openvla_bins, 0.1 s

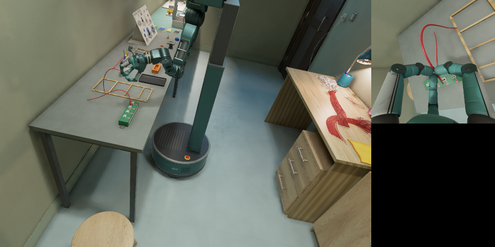R -330 -253 1202, -75 54 38, 59 30 75, 5, tips 0 -9 137, 11 6 137, -10 6 136. Base. Camera 1620, 16 -77 -62

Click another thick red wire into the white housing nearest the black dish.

125 128 132 136 123 139 0 128 128 128 128 128 128 128 128 128 128 128 128
